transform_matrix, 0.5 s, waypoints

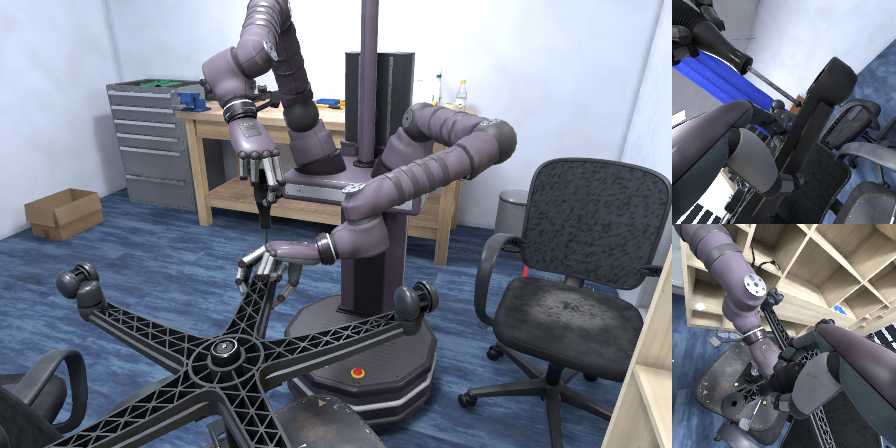R 645 -10 1065, -1 -1 -100, 60 80 -1, 27, tips 9 19 139, 24 59 140, 6 63 140, -9 37 57, -23 36 52. L 723 1 884, 46 -45 -77, -19 80 -57, 44, tips 15 -9 140, 24 -66 142, 6 -70 141, -9 -36 58, -23 -36 52. Camera 1365 404 1370, -86 -32 -41, -34 94 0
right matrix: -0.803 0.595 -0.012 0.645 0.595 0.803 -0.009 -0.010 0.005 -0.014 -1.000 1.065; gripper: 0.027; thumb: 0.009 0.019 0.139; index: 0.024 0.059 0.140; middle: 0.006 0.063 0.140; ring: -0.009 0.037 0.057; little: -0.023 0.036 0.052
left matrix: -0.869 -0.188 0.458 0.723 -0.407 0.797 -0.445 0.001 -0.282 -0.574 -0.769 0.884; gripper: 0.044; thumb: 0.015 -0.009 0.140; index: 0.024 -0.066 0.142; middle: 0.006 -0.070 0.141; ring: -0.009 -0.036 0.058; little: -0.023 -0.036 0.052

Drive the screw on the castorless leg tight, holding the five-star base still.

right matrix: 0.200 0.980 -0.002 0.648 0.980 -0.200 -0.001 -0.012 -0.002 -0.002 -1.000 1.063; gripper: 0.012; thumb: 0.022 0.045 0.133; index: 0.021 0.049 0.136; middle: 0.005 0.049 0.134
left matrix: -0.869 -0.186 0.458 0.723 -0.405 0.800 -0.443 0.001 -0.284 -0.571 -0.771 0.884; gripper: 0.029; thumb: 0.015 -0.040 0.133; index: 0.022 -0.051 0.137; middle: 0.005 -0.054 0.136; ring: -0.009 -0.037 0.058
